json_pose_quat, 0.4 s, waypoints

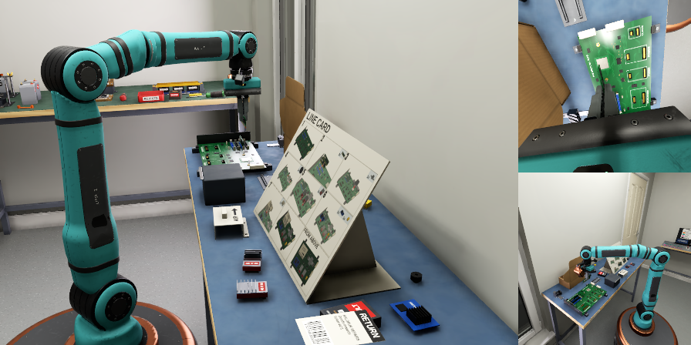R 410 441 1020, 0 0 -100, -97 -25 0, 3. Base. Camera 571 -1151 1422, -7 94 -35, 100 6 -2
{"arm": {"position": [0.410, 0.441, 1.020], "rotation": [0.000, 0.789, -0.614, 0.003], "gripper": 0.003}, "base": [0.000, 0.000, 0.000]}

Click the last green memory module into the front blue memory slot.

{"arm": {"position": [0.364, 0.546, 0.957], "rotation": [-0.001, 0.789, -0.615, 0.000], "gripper": 0.000}}
